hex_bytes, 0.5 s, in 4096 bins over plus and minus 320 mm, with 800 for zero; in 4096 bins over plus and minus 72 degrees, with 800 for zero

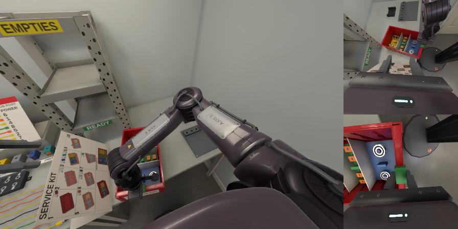R -149 641 136, 0 100 0, 20 0 -98, 29. L -385 309 148, 46 77 45, 46 23 -86, 50. Base. Head -24 45. Camera 785, 0 71 70, 100 0 0

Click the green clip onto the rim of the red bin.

802805829800800800FF68018018008008008008C2800800800800800
